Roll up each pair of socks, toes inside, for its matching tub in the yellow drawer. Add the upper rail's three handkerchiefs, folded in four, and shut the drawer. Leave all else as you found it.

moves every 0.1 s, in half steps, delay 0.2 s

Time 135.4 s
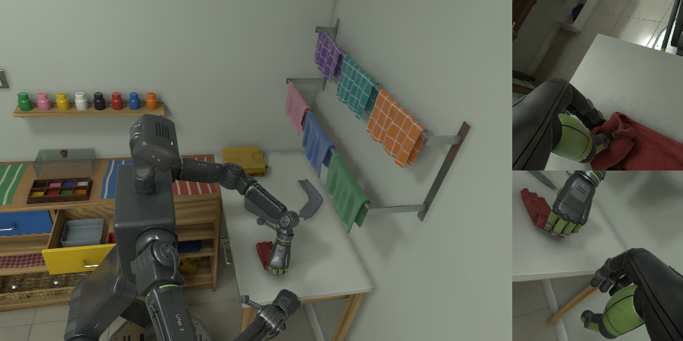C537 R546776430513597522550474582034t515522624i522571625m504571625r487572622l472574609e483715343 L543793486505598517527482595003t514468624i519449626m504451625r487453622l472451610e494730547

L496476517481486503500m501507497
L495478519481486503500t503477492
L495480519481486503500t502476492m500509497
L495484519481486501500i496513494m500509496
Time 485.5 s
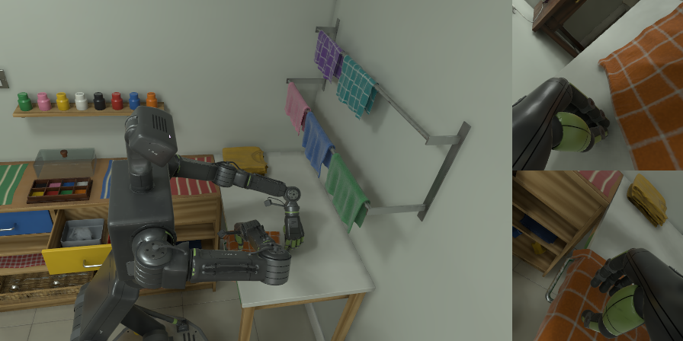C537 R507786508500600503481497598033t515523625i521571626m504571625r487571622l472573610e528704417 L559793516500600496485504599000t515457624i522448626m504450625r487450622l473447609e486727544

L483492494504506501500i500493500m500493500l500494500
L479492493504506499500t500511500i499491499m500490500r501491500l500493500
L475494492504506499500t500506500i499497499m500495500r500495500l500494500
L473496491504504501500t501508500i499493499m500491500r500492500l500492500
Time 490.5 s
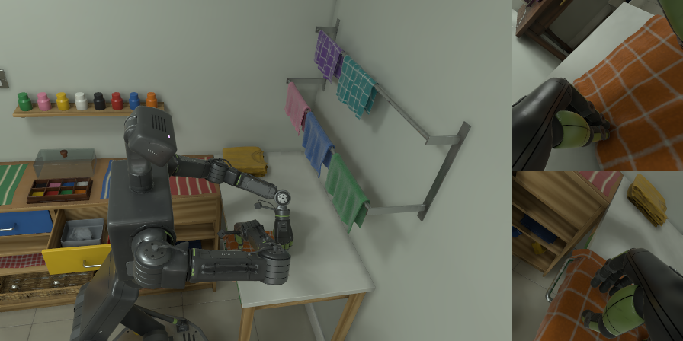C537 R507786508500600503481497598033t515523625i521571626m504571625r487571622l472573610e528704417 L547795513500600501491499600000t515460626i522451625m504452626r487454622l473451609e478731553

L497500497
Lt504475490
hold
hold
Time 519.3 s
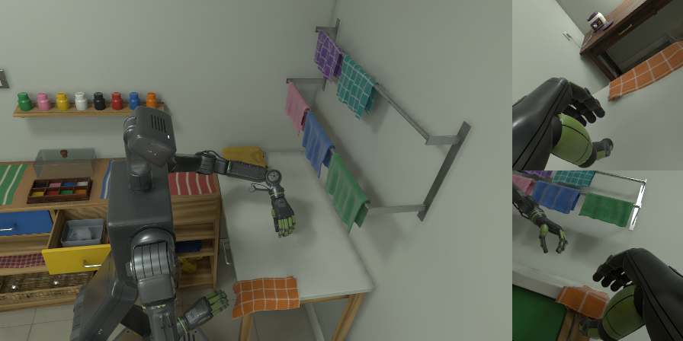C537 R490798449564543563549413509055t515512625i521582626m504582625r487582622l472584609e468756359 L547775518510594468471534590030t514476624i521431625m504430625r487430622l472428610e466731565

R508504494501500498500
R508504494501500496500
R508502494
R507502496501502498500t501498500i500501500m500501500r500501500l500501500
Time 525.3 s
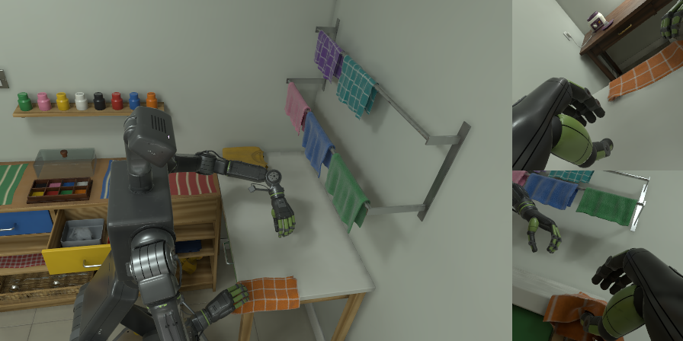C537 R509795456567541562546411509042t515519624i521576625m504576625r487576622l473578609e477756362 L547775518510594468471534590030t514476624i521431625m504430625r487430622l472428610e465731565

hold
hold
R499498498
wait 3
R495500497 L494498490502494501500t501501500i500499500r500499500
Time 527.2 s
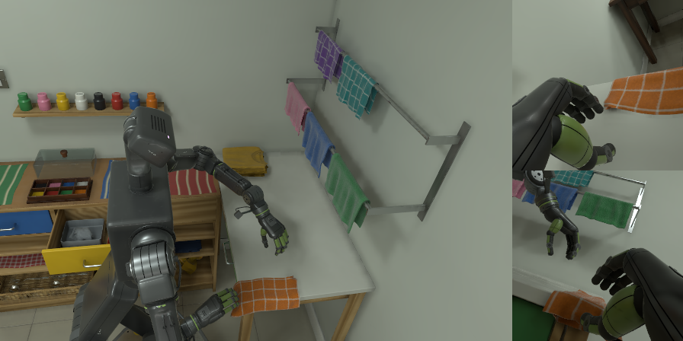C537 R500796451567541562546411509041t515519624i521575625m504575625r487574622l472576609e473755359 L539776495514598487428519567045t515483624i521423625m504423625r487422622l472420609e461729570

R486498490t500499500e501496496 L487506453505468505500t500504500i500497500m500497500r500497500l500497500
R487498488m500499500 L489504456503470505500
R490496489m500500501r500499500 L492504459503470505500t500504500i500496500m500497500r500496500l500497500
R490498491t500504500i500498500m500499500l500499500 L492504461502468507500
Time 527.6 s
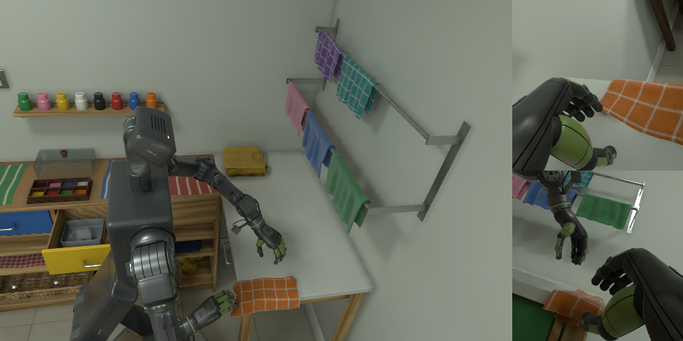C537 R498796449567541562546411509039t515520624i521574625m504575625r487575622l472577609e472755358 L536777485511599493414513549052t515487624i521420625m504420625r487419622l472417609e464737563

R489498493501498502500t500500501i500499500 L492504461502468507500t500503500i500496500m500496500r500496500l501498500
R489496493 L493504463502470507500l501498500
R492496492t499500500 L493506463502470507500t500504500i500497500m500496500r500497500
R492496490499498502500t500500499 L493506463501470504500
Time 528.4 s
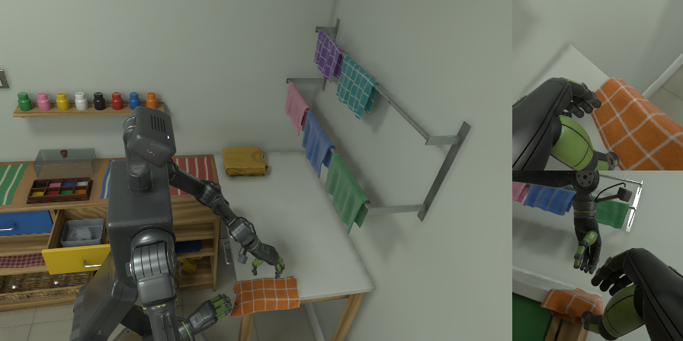C537 R494795444564542564548413509037t515521624i521573625m504573625r487573622l472575609e471752355 L534781468504600499400504504067t515494624i521413625m504412625r487412622l473411609e472749539

R493490455507488504500 L492530469499488502500i500499500
R497490456506486502500 L492528482500494500500
R500492467506488502500 L495520495
R500494484 L498510501
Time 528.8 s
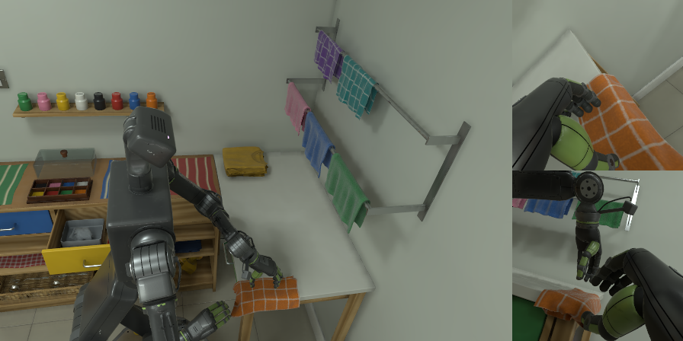C537 R493793436558541570549414509037t515521624i521573625m504573625r487573622l472575609e472746349 L532786461501600500401501490069t515495624i521411625m504411625r487411622l473409608e473752527

hold
hold
hold
L498498499
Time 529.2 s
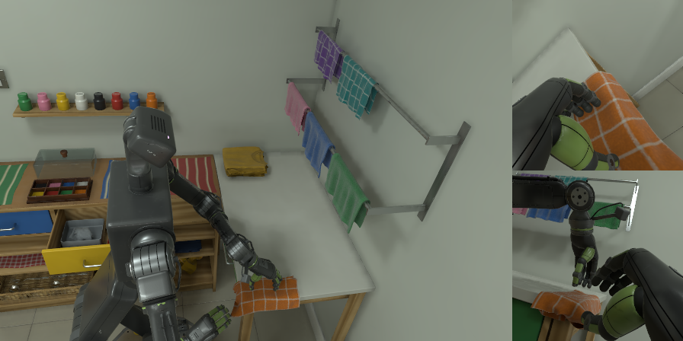C537 R493793433555540573550414510037t515521624i521573625m504573625r487573622l472575609e473743346 L532789461501600500401501490070t515495624i521411625m504411625r487411622l473408608e472753526

hold
hold
R499500504
hold
hold
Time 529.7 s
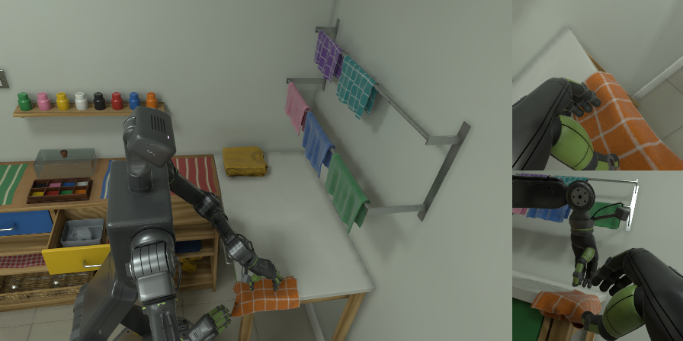C537 R493793433555540573550414509037t515521624i521573625m504573625r487573622l472575609e473743346 L532789460501600500401501490070t515495624i521411625m504411625r487411622l473408608e472753526

hold
L501508498500498500500
L502518494
L502522492499498502500
L502520494499498502500
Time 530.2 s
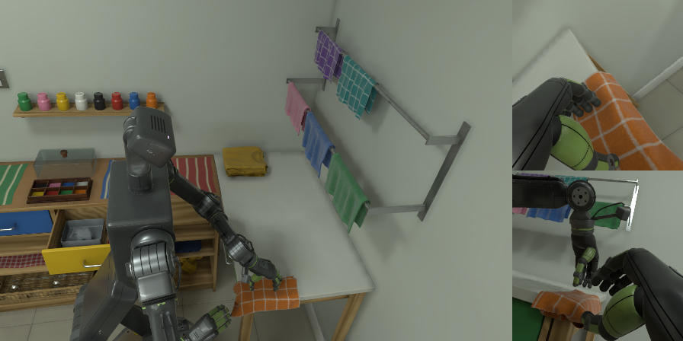C537 R493793433555540573550414509037t515521624i521573625m504573625r487573622l472575609e473743346 L533789460501600500401501489070t515495624i521411625m504411625r487411622l473408608e472753526

L501512498
hold
hold
hold
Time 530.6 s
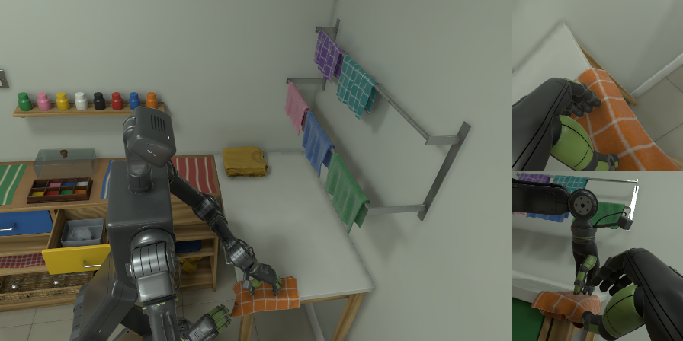C537 R493793433555540573550414509037t515521624i521573625m504573625r487573622l472575609e473743346 L533794459500600500401500488070t515495624i521411625m504411625r487411622l473408608e472754524

hold
hold
L499498504
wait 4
L498500501
L498502501
L498504501
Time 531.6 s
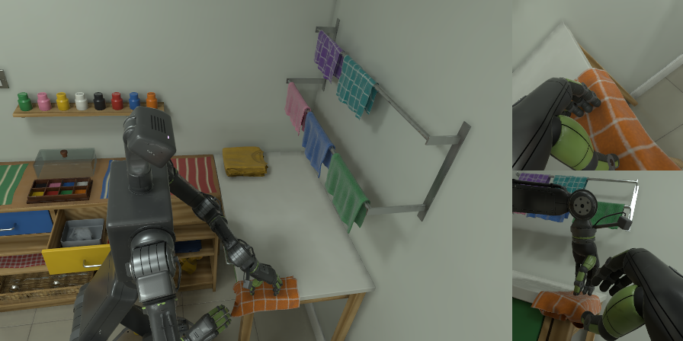C537 R493793433555540573550414509037t515521624i521573625m504573625r487573622l472575609e473743346 L533794459500600500401500488070t515495624i521411625m504411625r487411622l473408608e472754524

hold
L498502499
L498502499
L498502501
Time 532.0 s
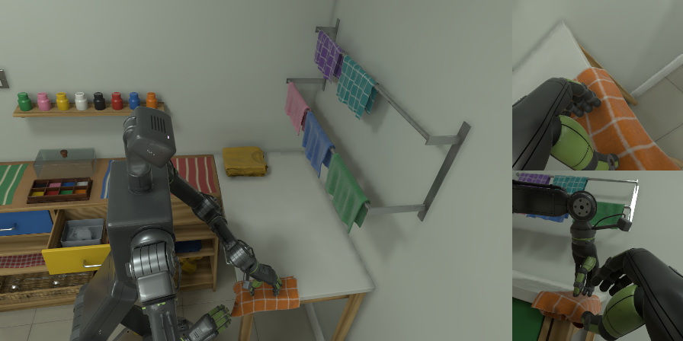C537 R493793433555540573550414509037t515521624i521573625m504573625r487573622l472575609e473743346 L533795459500600500401500488070t515495624i521411625m504411625r487411622l473408608e471754524

L498502501
L498502501
L498502501
L498504501
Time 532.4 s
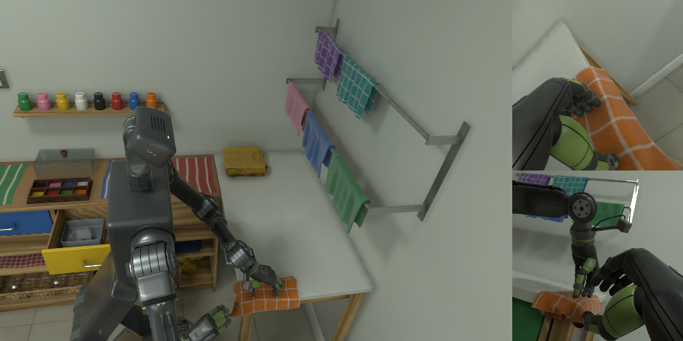C537 R493793433555540573550414509037t515521624i521573625m504573625r487573622l472575609e473743346 L533796459500600500401500488070t515495624i521411625m504411625r487411622l473408608e471755524

R498498501
Lm501499501
hold
hold
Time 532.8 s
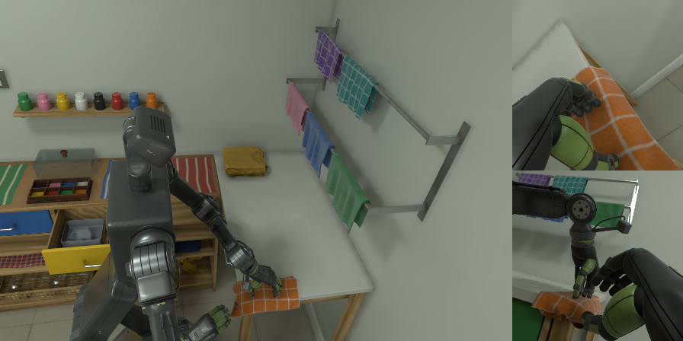C537 R493793433555540573549414510037t515521624i521573625m504573625r487573622l472575609e473743346 L533796459500600500401500488070t515495624i521411625m504411625r487411622l473408608e471755523

hold
hold
L498502506
L499502512
L499504518
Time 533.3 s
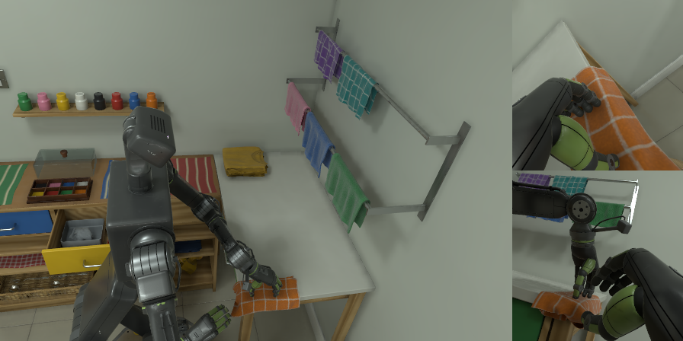C537 R493793433555540573549414509037t515521624i521573625m504573625r487573622l472575609e473743346 L533796459501600500401501488070t515495624i521411625m504411625r487411622l473408608e471755523

L499502520m499498501
L498502522
L498504522
L498504522
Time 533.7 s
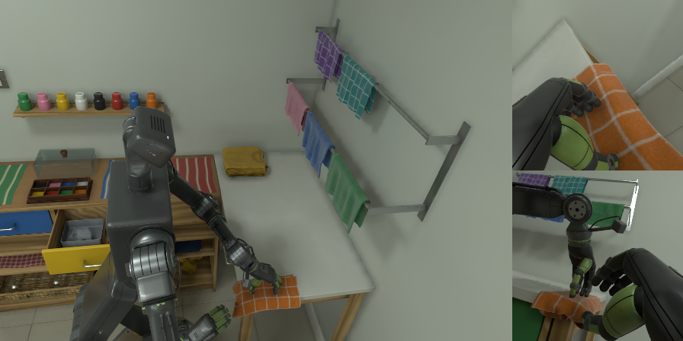C537 R493793433555540573549414509037t515521624i521573625m504573625r487573622l472575609e473743346 L533796462501600500401501488070t515495624i521411625m505410625r487411622l473408608e470755526

L498504522
L498504522
L498504522
L498504522m499500500
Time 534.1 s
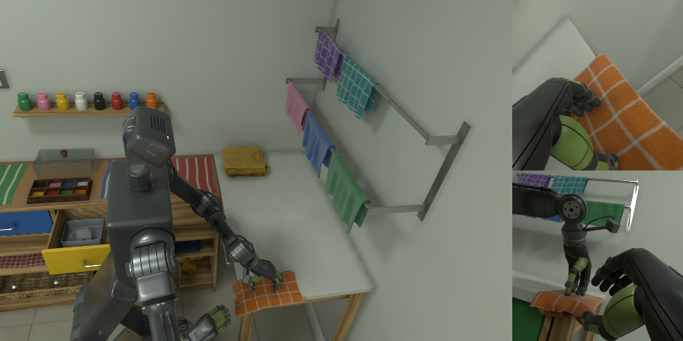C537 R493793433555540573549414509037t515521624i521573625m504573625r487573622l472575609e473743346 L534796466501600500401501488070t515495624i521411625m505410625r487411622l473408608e469755529

L498504522
L499504520
L500502516m499500501
L498502514
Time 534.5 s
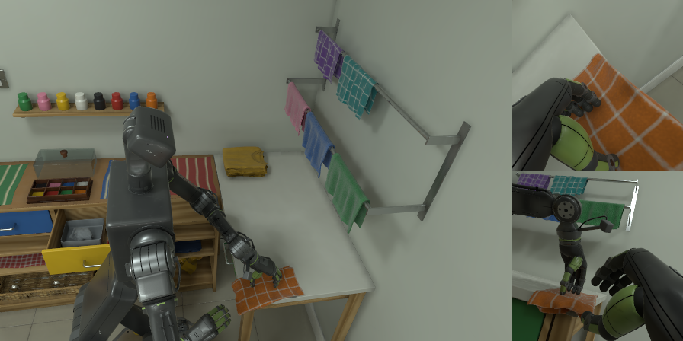C537 R493793433555540573549414509037t515521624i521573625m504573625r487573622l472575609e473743346 L534796470501600500401501488070t515495624i521411625m504410625r487411622l473408608e468755532

L499502512
hold
hold
Lm499499500
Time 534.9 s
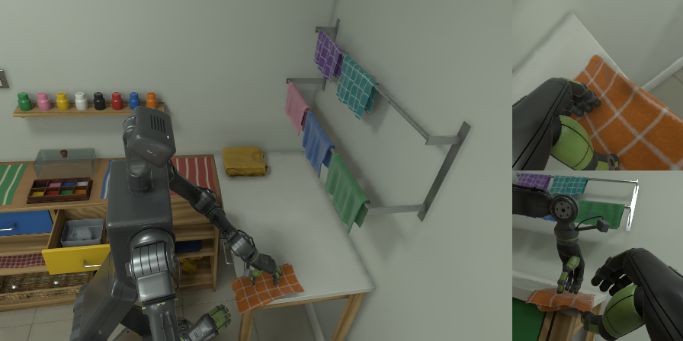C537 R493793433555540573549414509037t515521624i521573625m504573625r487573622l472575609e473743346 L534796472501600500401501488070t515495624i521411625m504411625r487411622l473408608e467754534

hold
L497502503
L497498503
L499494502499496502500
L501490496500488500500
L503490490501482498500
L503494488502480499500m501501500
L503496488502480499500
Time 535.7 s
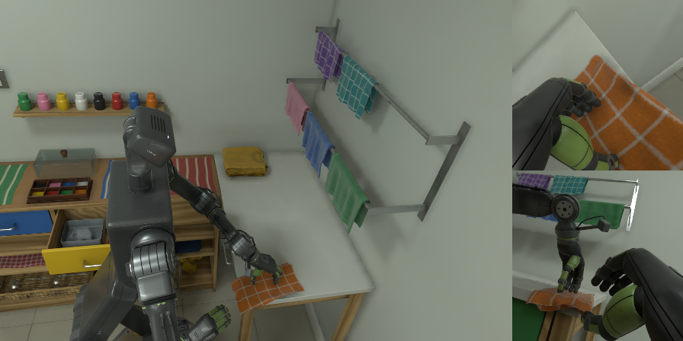C537 R493793433555540573550414510037t515521624i521573625m504573625r487573622l472575609e473743346 L534795472500600500401500484070t515495624i521411625m503410625r487411622l473408608e468754533

L503498490501482498500
L500500494501486498500
L499504498
L498506499
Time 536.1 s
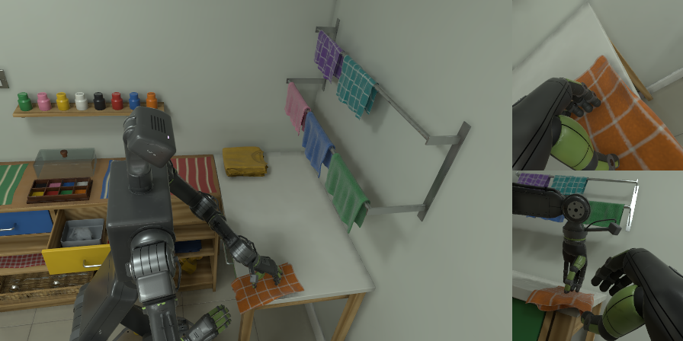C537 R493793433555540573550414509037t515521624i521573625m504573625r487573622l472575609e473743346 L535794469501600501405501470070t515495624i521411625m504411625r487411622l473408608e469756526

hold
hold
hold
hold
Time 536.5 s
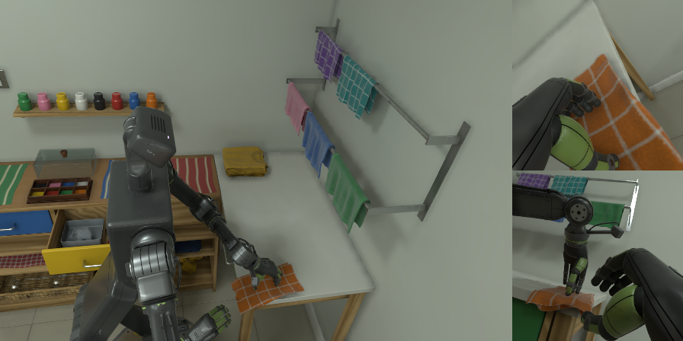C537 R493793433555540573550414509037t515521624i521573625m504573625r487573622l472575609e473743346 L535796468501600501406502467070t515495624i521411625m504411625r487411622l473408608e469756524

L498500501
L499502502
L499504502
L498504501
Lt501500500
Lm500499500
hold
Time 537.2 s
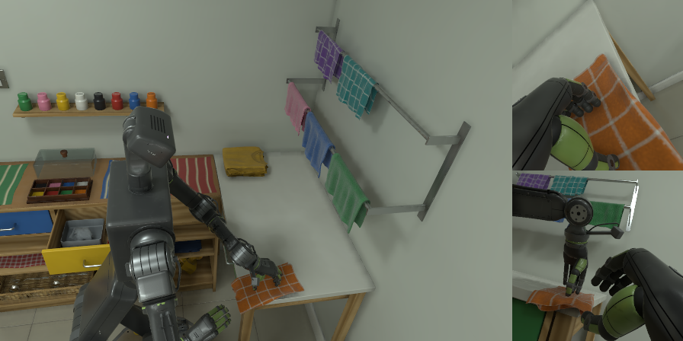C537 R493793433555540573549414509037t515521624i521573625m504573625r487573622l472575609e473743346 L535796468501600501406502467070t514496624i521411625m504411625r487411622l473408608e469756524

hold
L498504501
hold
Lt501499501
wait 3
Lt502500500
hold
hold
L498506501
hold
L497508503
hold
hold
L498506501t502499500
hold
hold
Lt503499500
Lm500499501
L498506501498500499500
hold
L498508501500500500500
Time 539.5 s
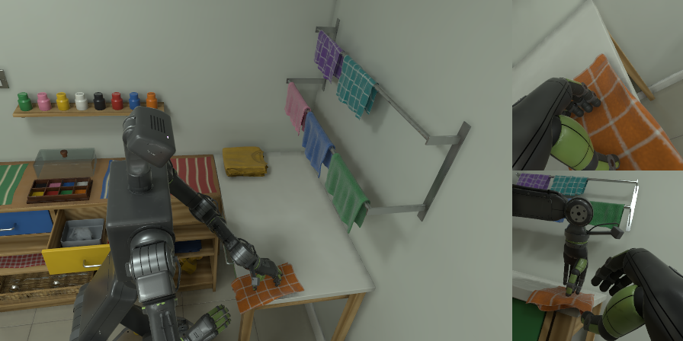C537 R493793433555540573549414509037t515521624i521573625m504573625r487573622l472575609e473743346 L535796468501600501405502467070t515496624i521411625m504411625r487411622l473408608e469756524

hold
L498506501t500494500i500506500m500505500r500504500l500507501
hold
Lt499494500i500505500r500504500l500506500
Lt500494500i500505500m500505500r500505500l500505500
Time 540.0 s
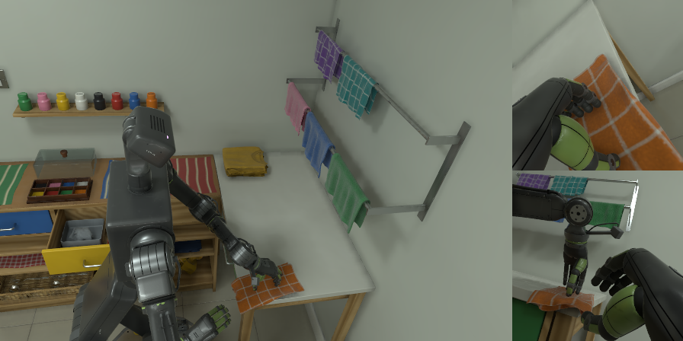C537 R493793433555540573549414509037t515521624i521573625m504573625r487573622l472575609e473743346 L535796468502600501405502468067t516495624i521414625m504412625r487413622l473413609e469756524

L497504503t500494500i500505500m500505500r500505500l500505500
Lt500494500i500505500m500505500r500505500l500505500
Lt500494500i500505500m500505500r500505500l500505500
L497506503t500494500i500505500m500505500r500505500l500505500
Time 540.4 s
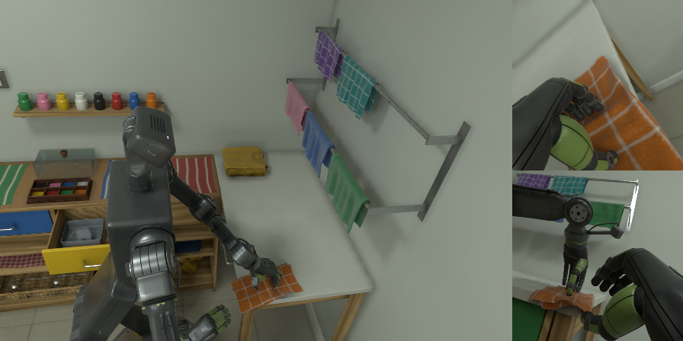C537 R493793433555540573549414509037t515521624i521573625m504573625r487573622l472575609e473743346 L535796468502600501405502468057t515491624i521420625m504418625r487419622l473420609e469756524

Lt500494500i500505500m500505500r500506500l500505500
Li500505500m500505500r500506500l500505500
Lt500495500i500505500m500505500r500506500l500505500
L498504501t500495500i500505500m500505500r500506500l500505500
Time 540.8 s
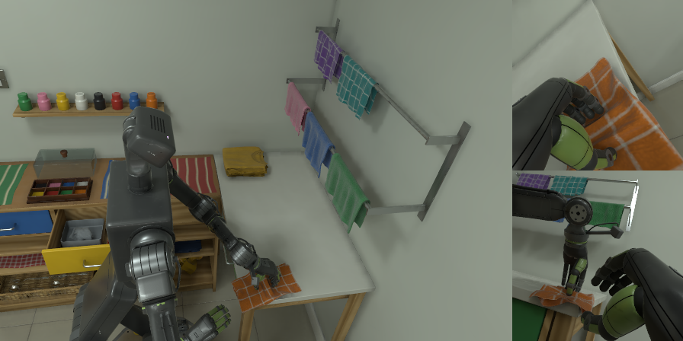C537 R493793433555540573549414509037t515521624i521573625m504573625r487573622l472575609e473743346 L535796468502600501405502467048t515487624i521425625m504423625r487425622l472426609e469756524

Lt500495500i500505500m500505500r500506500l500505500
Lt500495500i500505500m500505500r500506500l500505500
L497506503t501495500i500505500m500505500r500506500l500505500
Lt501495500i500505500m500505500r500506500l500505500
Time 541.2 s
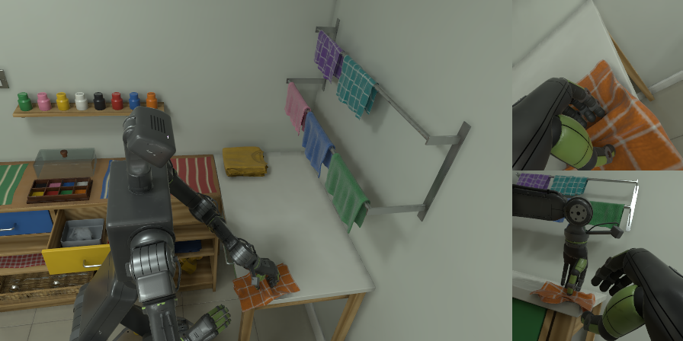C537 R493793433555540573549414509037t515521624i521573625m504573625r487573622l472575609e473743346 L535796468502600501405502467038t514483624i521430625m504429625r487433622l472432609e469756524

Lt501494500i500505500m500505500r500506500l500505500
L498504501i500506500m500505500r500506499l500505500
Lt500494500i500506500m500505500r500506499l500505500
L498506501t500494500i500506500m500505500r500506500l500505500
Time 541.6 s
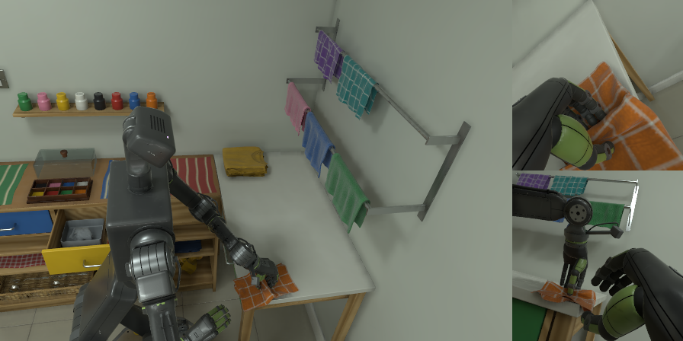C537 R493793433555540573549414509037t515521624i521573625m504573625r487573622l472575609e473743346 L535796468502600500405502467028t515479624i521436626m504435625r487441622l472439609e469756524

Lt500494500i500506500m500505500r500505500l500505500
Lt500494500i500506500m500505500r500505500l501505500
Lt500494500i500507500m500505500r500506500l501505500
L497504503t500494500i500507499m500505500l500505500
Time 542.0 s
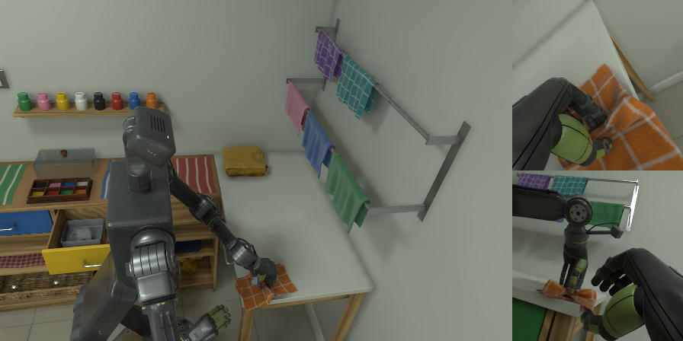C537 R493793433555540573549414509037t515521624i521573625m504573625r487573622l472575609e473743346 L536796468502600501405502467016t515473624i521443626m504442625r487448622l472445609e469756524

Lt500493500i500508498m500505500
L496506501t500493500m500505500l500502500
Lt500497500m500505500
Lt500494498i499503499m500501499
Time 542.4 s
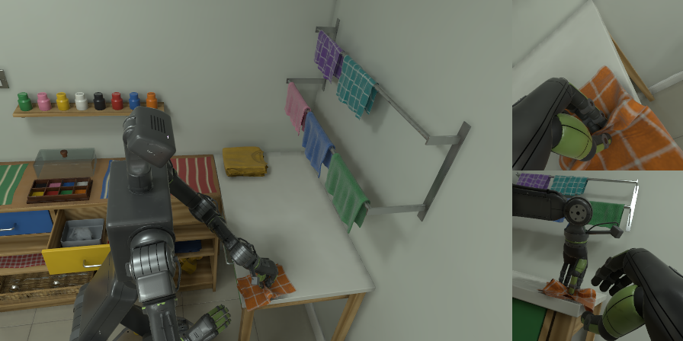C537 R493793433555540573549414509037t515521624i521573625m504573625r487573622l472575609e473743346 L535796468502600500405502467004t515468625i522450626m504448625r487452622l472451609e469756524

L499504504t501485495i499508497m500503498
Lt502477492i498512495m501505497
Lt502475491i498514494m501506497
L498504501
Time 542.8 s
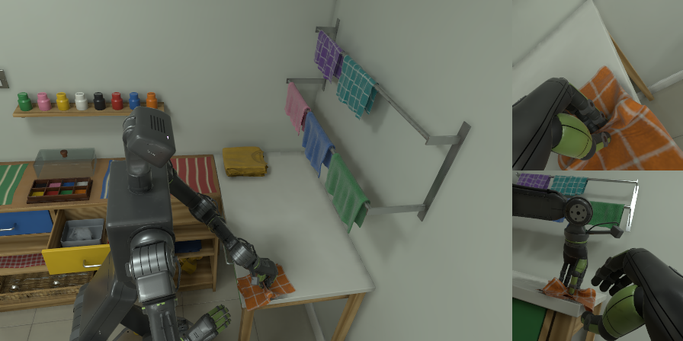C537 R493793433555540573549414509037t515521624i521573625m504573625r487573622l472575609e473743346 L535796468501600500405501467001t515466625i521449626m504450625r487452622l472451609e469756524

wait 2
L499498504
L499492504t503476491
L499482504
L497472503
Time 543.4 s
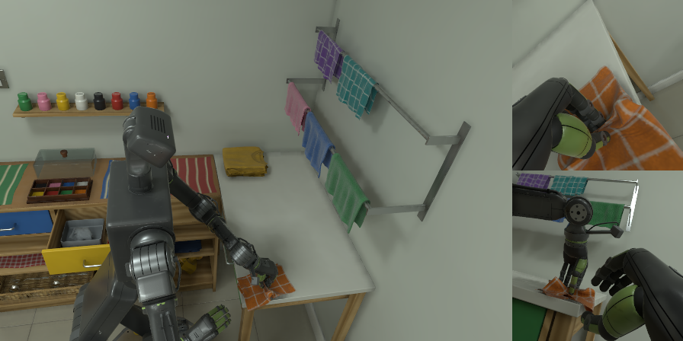C537 R493793433555540573550414509037t515521624i521573625m504573625r487573622l472575609e473743346 L535795468501600501405501467001t515465625i519449626m504450625r487452622l472451609e469756524

L497468503
L497468503
L498468501
L498468501
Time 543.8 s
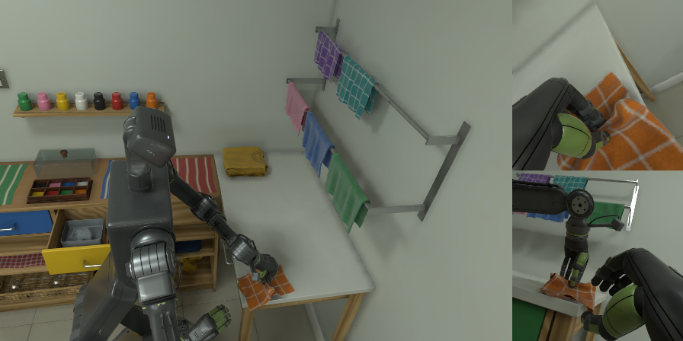C537 R493793433555540573550414509037t515521624i521573625m504573625r487573622l472575609e473743346 L535790469501600501405502467000t515465625i519449626m504450625r487452622l472451609e470756525

L499470502
L499474504
L498480501
L498486501
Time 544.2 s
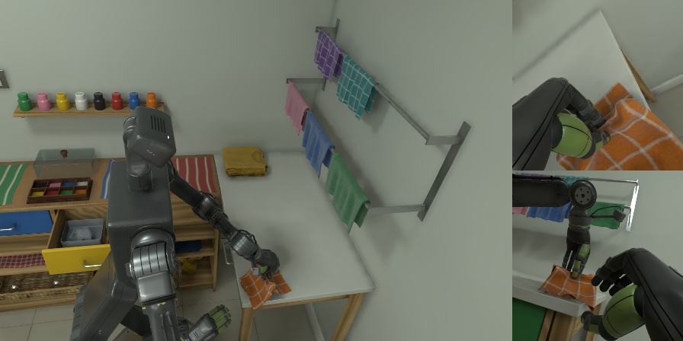C537 R493793433555540573550414509037t515521624i521573625m504573625r487573622l472575609e473743346 L535784469501600501405502468000t515465625i519449626m504450625r487452622l472451609e471754525

L498492501
hold
hold
L498488501501500498500
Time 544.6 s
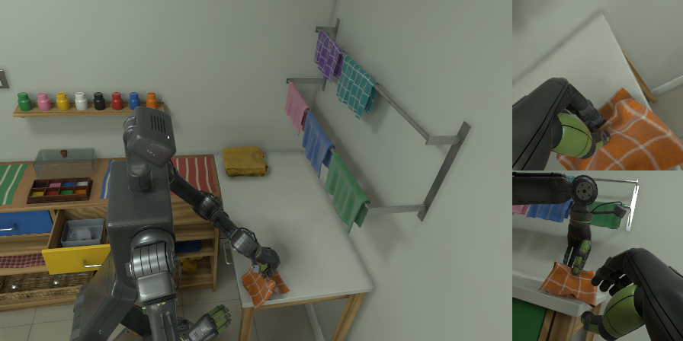C537 R493793433555540573550414509037t515521624i521573625m504573625r487573622l472575609e473743346 L535782469501600501405502467000t515465625i519449626m504450625r487452622l472451609e472754525

L497478503501500496500
L495466505502500494500e511490507
L494458507502500492500
L492454508503500490500
L489456512503500488500
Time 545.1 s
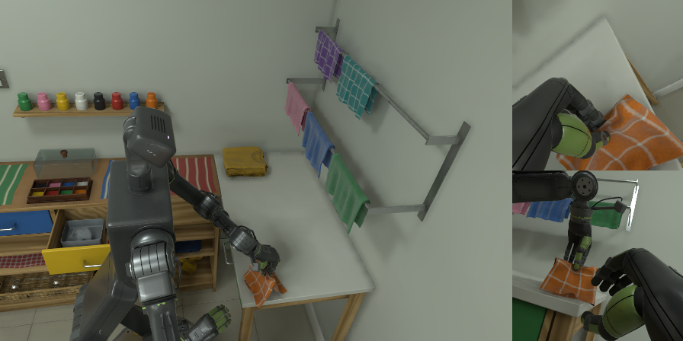C537 R493793433555540573550414509037t515521624i521573625m504573625r487573622l472575609e473743346 L535778470504600502406504468000t515465625i519449626m504450625r487452622l472451609e473753525

L485460517505496487500
L482464522506492485500
L477468525506490485500
L474474528508486486500
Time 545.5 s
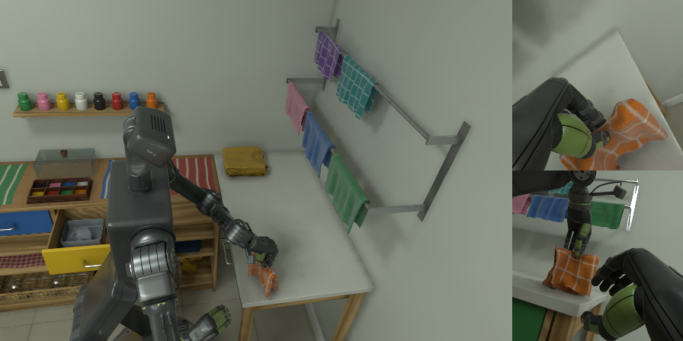C537 R493793433555540573550414509037t515521624i521573625m504573625r487573622l472575609e473743346 L533768472512599504407513467000t515465625i519449626m504450625r487452622l472451609e474751528

L476478527507486487500
L479482524505486487500e458542472
L482488520504488491500e446552463
L483494516503490495500e466530479
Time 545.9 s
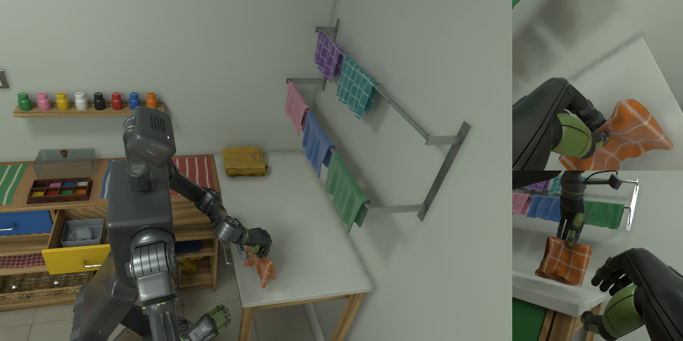C537 R493793433555540573550414509037t515521624i521573625m504573625r487573622l472575609e473743346 L529763478522597511412525459000t515465625i519449626m504450625r487452622l472451609e473751530

L491496510e489508495
Le496504499
hold
L499498502501500498500
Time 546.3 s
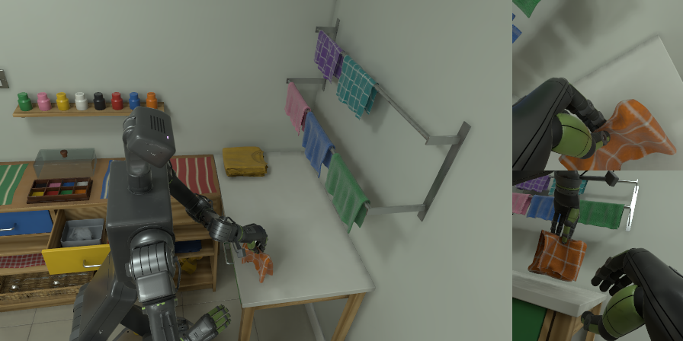C537 R493793433555540573549414509037t515521624i521573625m504573625r487573622l472575609e473743346 L526761481527595514417530454000t515465625i519449626m504450625r487452622l472451609e465759525

hold
hold
hold
hold
